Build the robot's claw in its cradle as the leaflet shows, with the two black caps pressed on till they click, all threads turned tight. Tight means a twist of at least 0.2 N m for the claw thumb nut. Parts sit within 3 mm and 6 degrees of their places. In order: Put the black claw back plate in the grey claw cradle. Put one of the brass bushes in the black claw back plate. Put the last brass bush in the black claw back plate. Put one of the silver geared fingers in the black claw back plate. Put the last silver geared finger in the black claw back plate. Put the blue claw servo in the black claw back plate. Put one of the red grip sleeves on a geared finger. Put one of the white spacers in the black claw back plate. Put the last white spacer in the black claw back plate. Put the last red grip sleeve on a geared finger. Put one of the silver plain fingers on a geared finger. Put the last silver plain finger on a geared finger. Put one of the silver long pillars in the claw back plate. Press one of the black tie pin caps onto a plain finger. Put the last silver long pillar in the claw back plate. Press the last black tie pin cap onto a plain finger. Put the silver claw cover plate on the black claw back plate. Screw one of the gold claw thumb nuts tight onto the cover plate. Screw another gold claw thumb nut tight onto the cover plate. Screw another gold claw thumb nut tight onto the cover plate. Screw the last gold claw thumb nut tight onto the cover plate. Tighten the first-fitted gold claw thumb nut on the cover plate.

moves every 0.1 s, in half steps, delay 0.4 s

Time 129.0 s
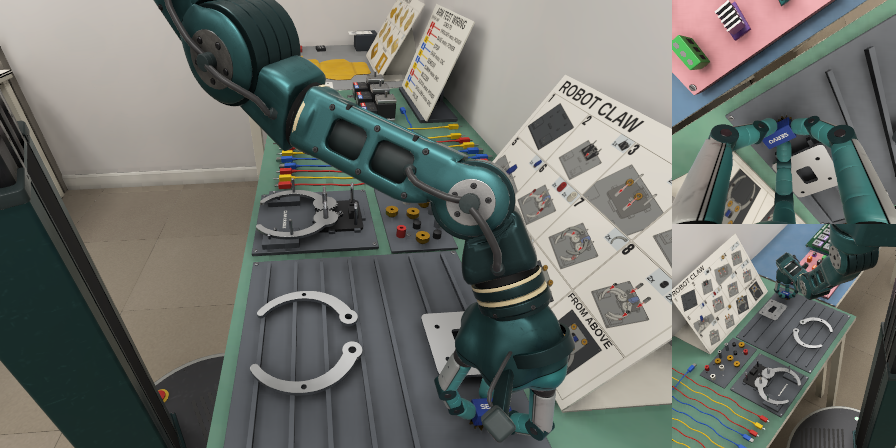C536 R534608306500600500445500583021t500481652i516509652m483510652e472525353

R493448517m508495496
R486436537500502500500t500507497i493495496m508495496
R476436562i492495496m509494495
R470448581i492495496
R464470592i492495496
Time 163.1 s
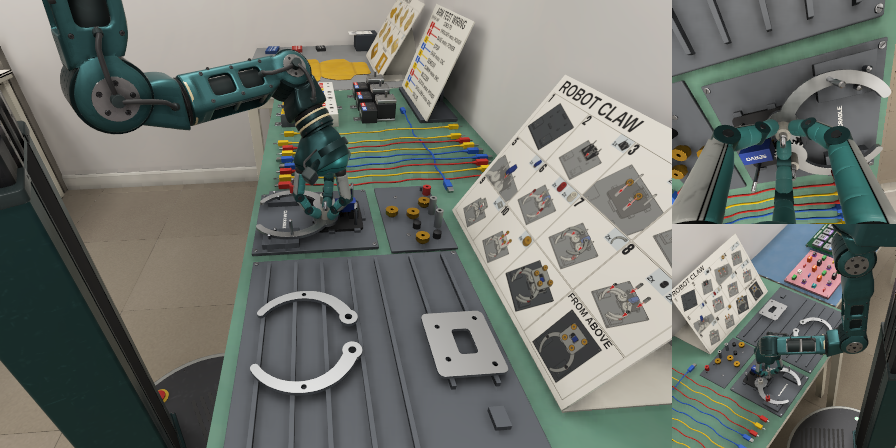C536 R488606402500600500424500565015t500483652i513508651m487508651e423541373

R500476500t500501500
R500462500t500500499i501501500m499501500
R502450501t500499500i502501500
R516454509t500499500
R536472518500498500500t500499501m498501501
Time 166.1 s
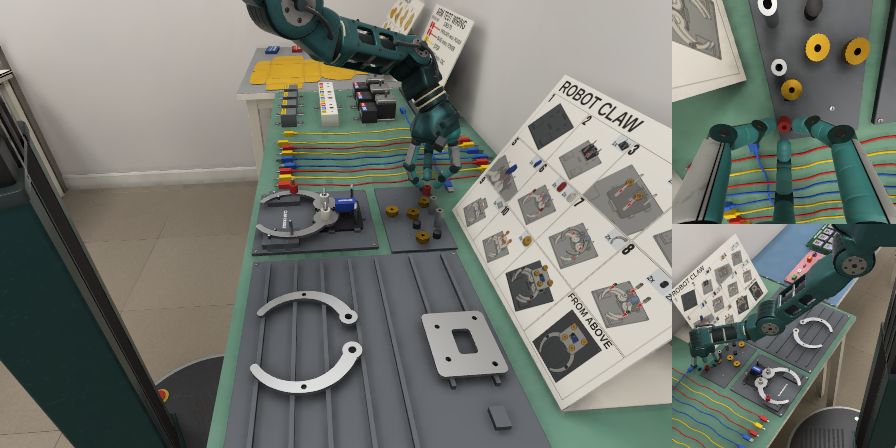C536 R542607430500600500420500560023t500480652i517510652m483510652e477521408

R500512500
R500508500
R498506499
R500502500
hold
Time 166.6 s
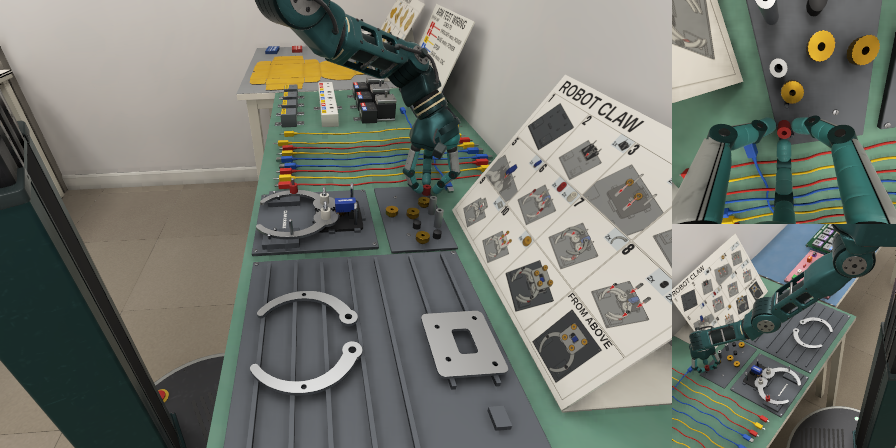C536 R542610430500600500420500560023t500480652i517510652m483510652e480518410

hold
Rt500504500i497498500m503498500
Rt500505500i496498500m504497500
Ri496497500m505497500
Rt500505500i495497500m505497500
Rt500505500i495497500m505497500
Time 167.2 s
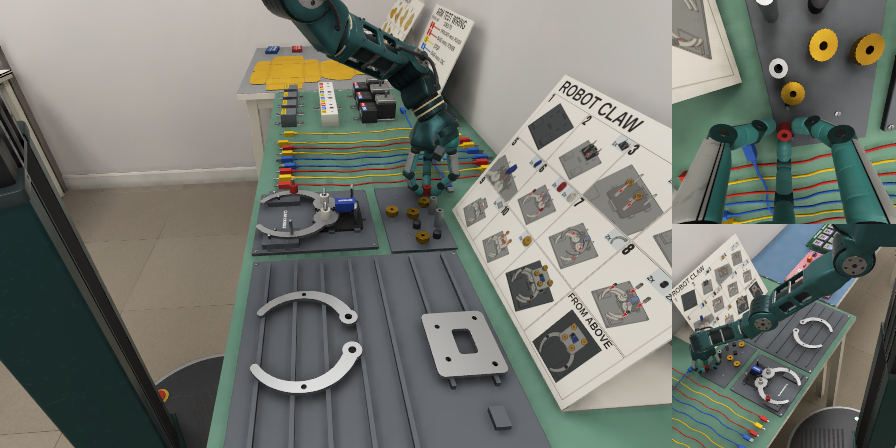C536 R542611430500600500420500560023t500480652i517510652m483510653e481516411

Rt500501499i497498498m503498498
Rt500504497i493496495m507496495
Rt500508496i489494493m511494493
Rt500508496
Ri489494494
hold
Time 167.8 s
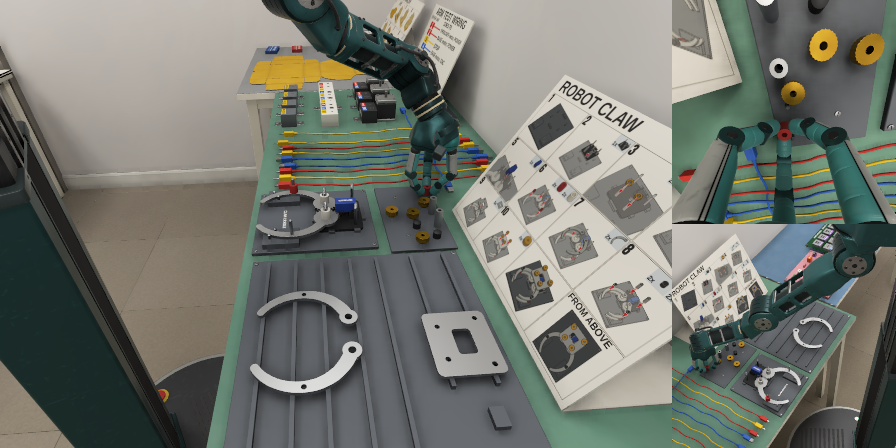C536 R542610430500600500420500560013t500485653i513508654m488507654e481516411

hold
R500482500m511494494
R498464499
R484452491500504500500
R473446483500508500500
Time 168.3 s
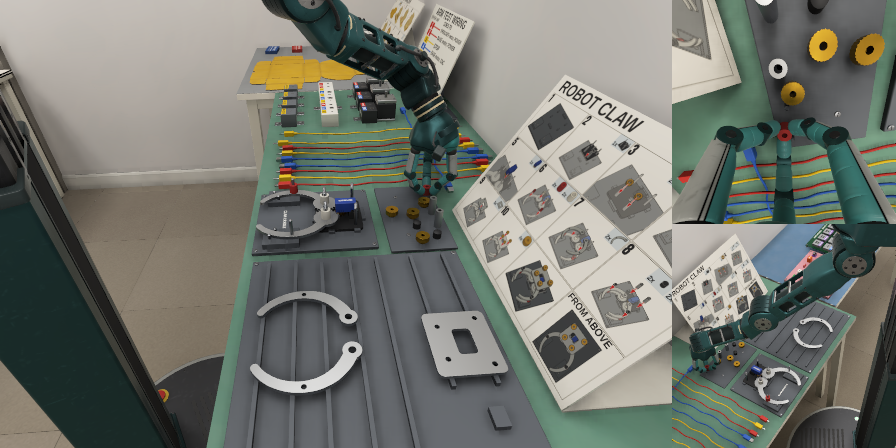C536 R542611430500600500420500560011t500486652i513507652m488507652e481516411

R458446476499512502500
R439450465499518502500
R420462453499524502500
R410480447500528500500
R409494445502530501500
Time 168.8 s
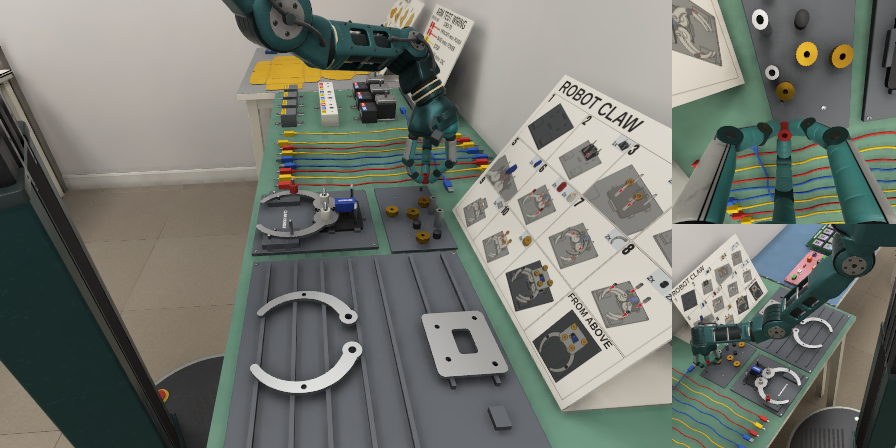C536 R539601428501600500421500562011t500486652i513507652m488507652e471526405

R407502444500528503500
R409502445499528502500
R410502447499528502500
R410502447499530502500
R410502447499528502500
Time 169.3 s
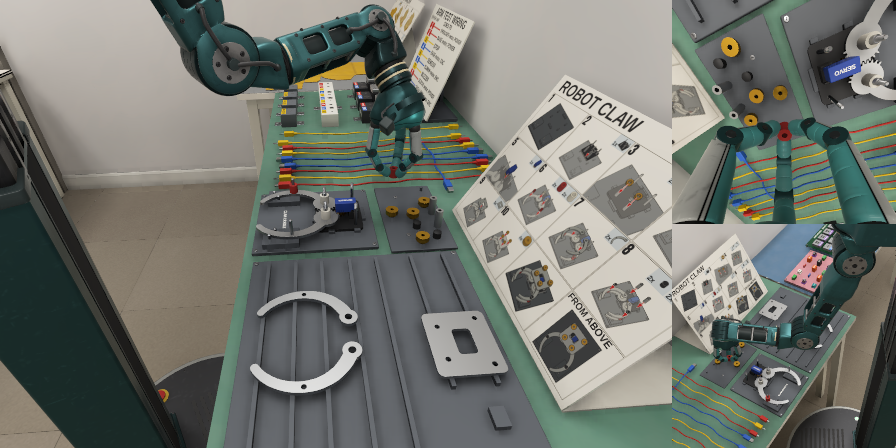C536 R520593416501600501436500577011t500486652i513507652m488507652e452537393

R409500445499528502500
R412500445499528502500
R416502448499526502500
R430508458499522502500
R444512468499516502500
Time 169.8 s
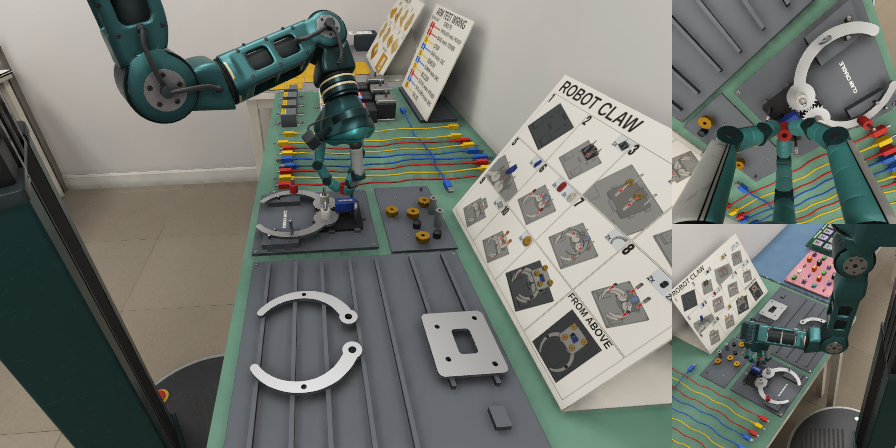C536 R495593402501600500458500591011t500486652i513507652m488507652e433541381

R469516481500510500500
R489516492
R498510499
R499504502500500503500
hold
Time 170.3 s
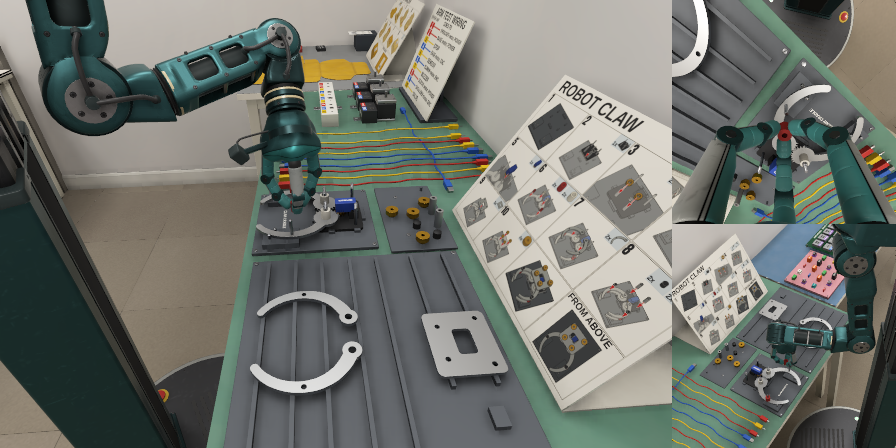C536 R475594390500600500478500598011t500486652i513507652m488507652e417540370

hold
Rm511495495
R501504498
R501508498
R500508500m511495494
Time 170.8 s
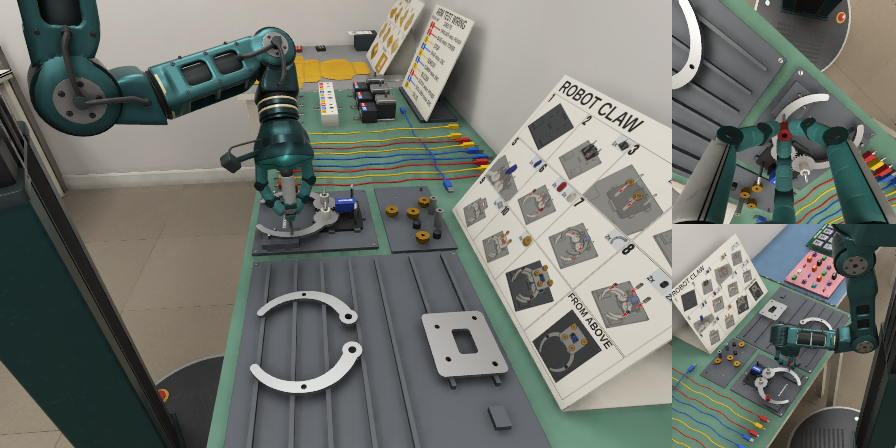C536 R474597389500600500480500598011t500486652i513507652m488507652e416539369

R500508500
R500508500
R500508500m510495495
R500508500m510495495
R500510500m511495495
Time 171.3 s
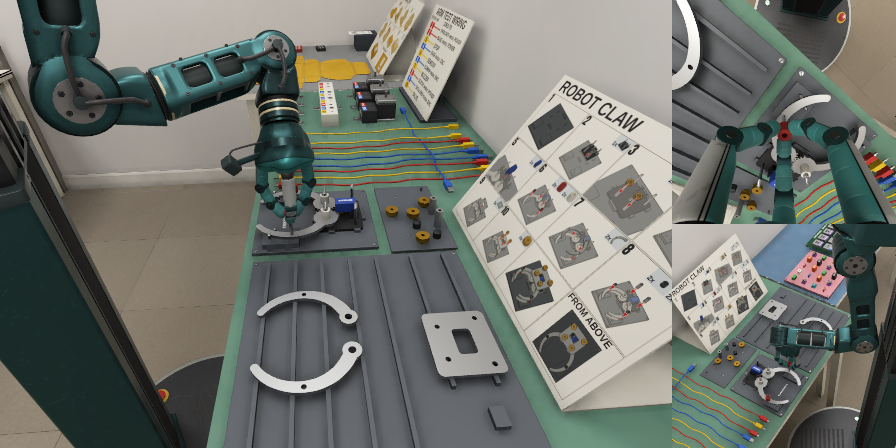C536 R474598389500600500480500598011t500486652i513507652m489507652e416539369

R500510500502500501500m511495494
R500510500m511495494
R500510500m511495494
R500510500m511496494
R500510500m511496494
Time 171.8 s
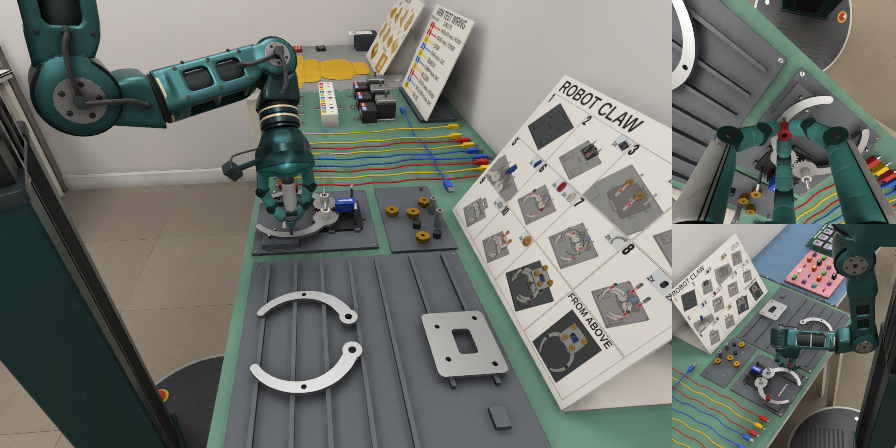C536 R474600389500600500480500598011t500486652i513507652m489507652e416539369

R500510500m511496494
R500510500m511496495
R500510500m511496495
R500510500m511496495
R500508500m511496494
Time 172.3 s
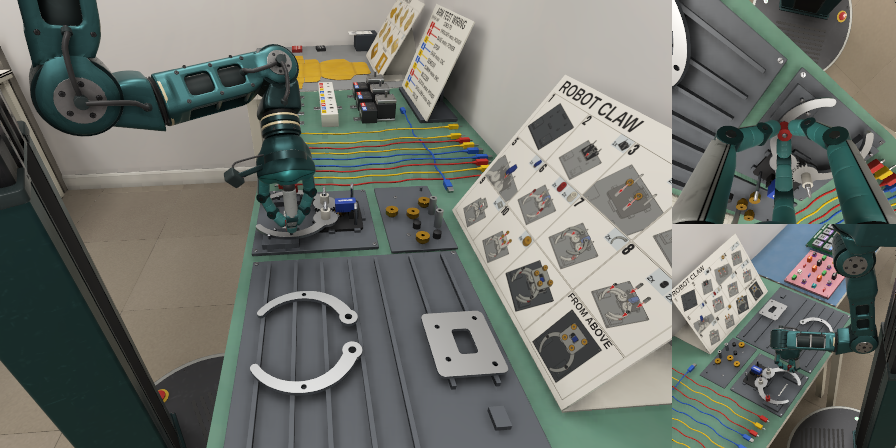C536 R474603389499600501480499598011t500486652i513507652m489507652e416539370

Rm511496494
Ri489493493m511496494
Rm511496495
Ri489493494m511496495
Rt500504498i493495497m507497497
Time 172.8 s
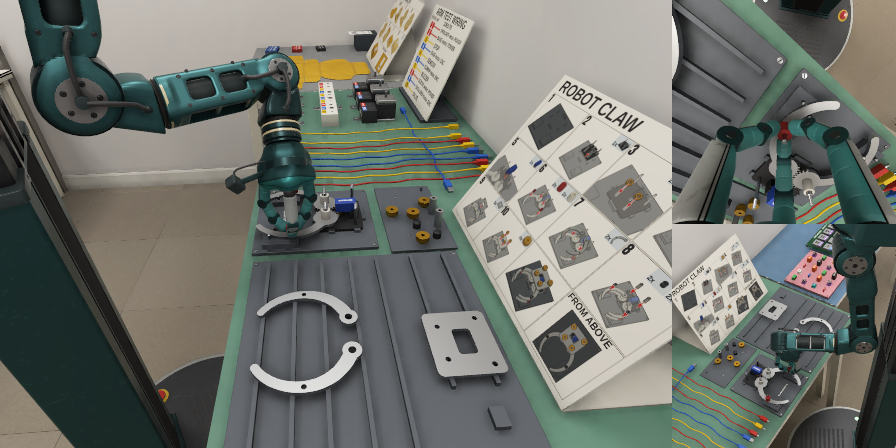C536 R474606389499600501480499598011t500486652i513507652m488507652e416540370

Rt500501499i498499499m502499499
Rt500499500i501500500m499500500
Rt500499500i501501500m499501500
Rt500498500i501501500m498501500
Rt500497500i502501500
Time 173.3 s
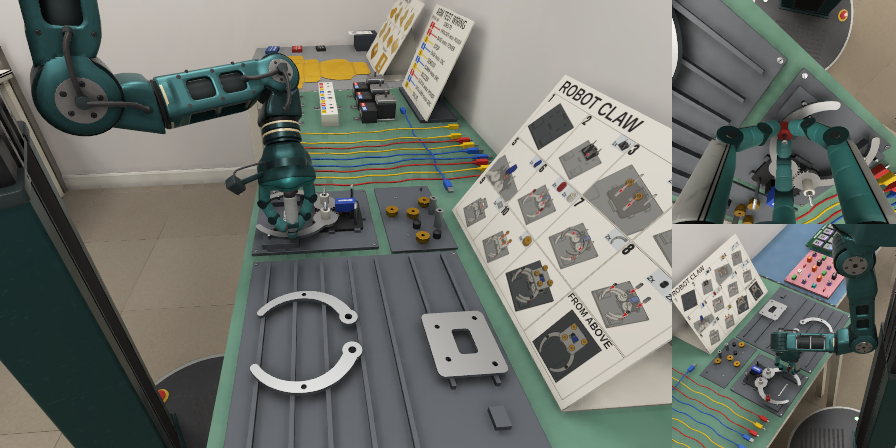C536 R474606389499600501480499598012t500486652i513507652m488507652e416540370

Rt500498500
Rm498501500
R500496500m498501500
R500484500t500499501m498501500
R501470498t500496501i503502500m496502500
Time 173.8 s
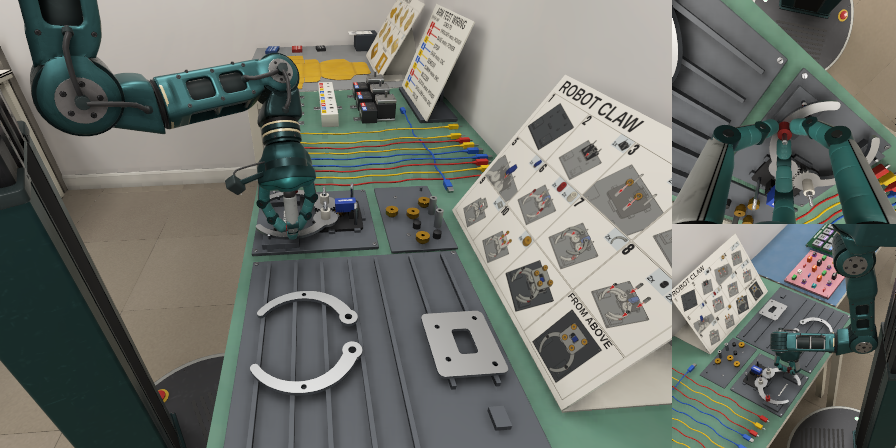C536 R474606389499600501480499598017t500483652i515509653m486508653e416540370

R502460497t500491500i508504500m492505500
R506460487500496500500t500491500i508505500m492505500
R518474464500490500500
R530490440500484500500
R537498421498478499500
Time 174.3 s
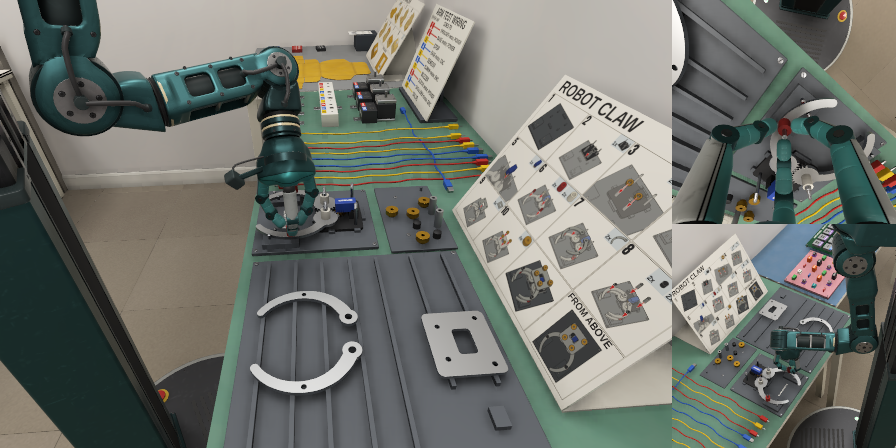C536 R474602389499600501480499598022t500481653i517510653m483510653e416539369

R539502410498474499500
R538510404498474499500
R534520407497474498500
R529534410497474498500
R521542422497478498500
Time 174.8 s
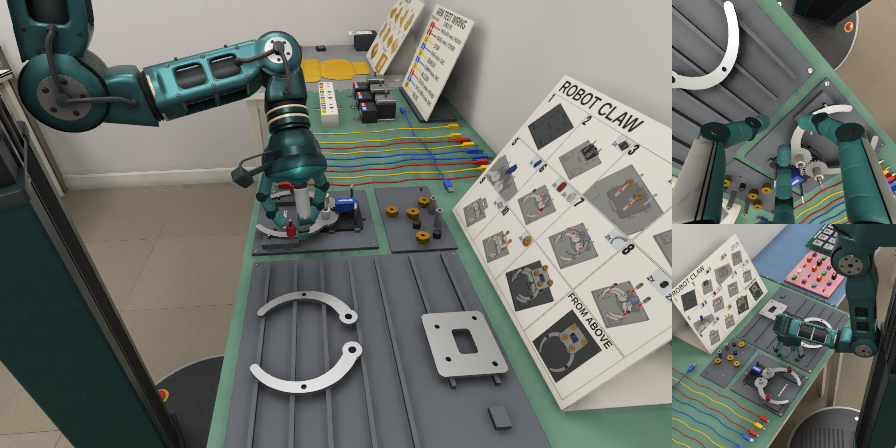C536 R479597378499600501469498595040t500472653i525514653m476514653e412539373

R515540440498484496500
R509528463500488497500
R503514482498494499500
R502504494
hold
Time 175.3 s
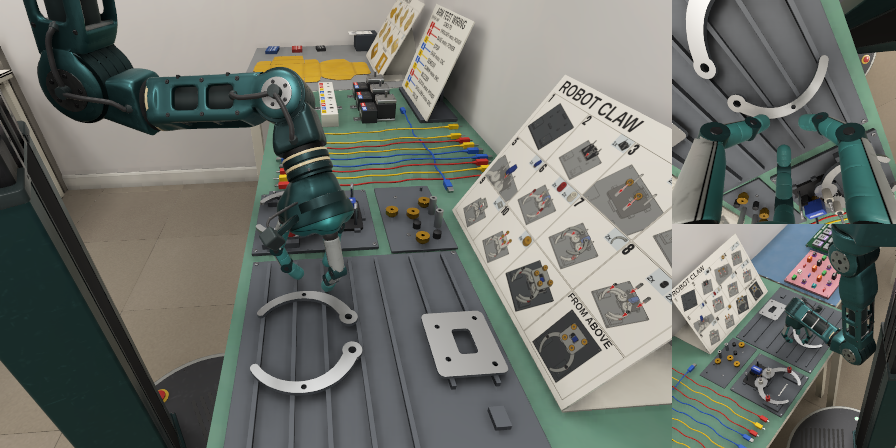C536 R487603354499600501449499586040t500472653i525514653m475514653e415540382

hold
R500502500
R500506500
R499510502
R499510502
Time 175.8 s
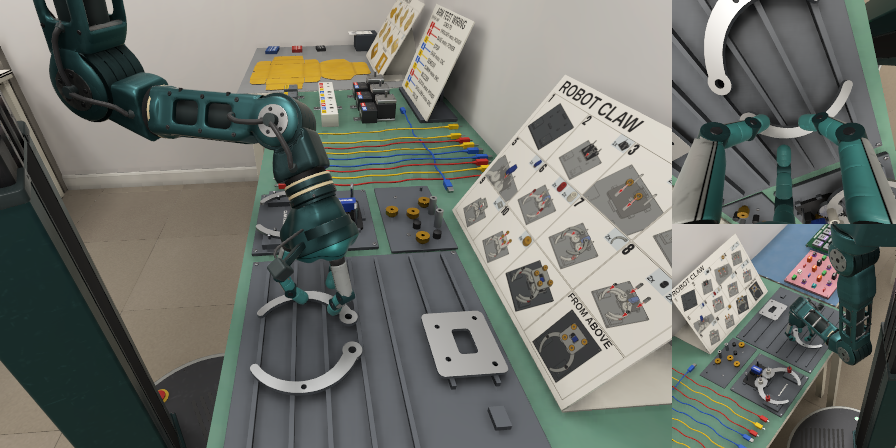C536 R489607349500600500444500583040t500472653i525514653m475514653e417540383

R499510502
R502506504
R506502509
R504504508
R502508504
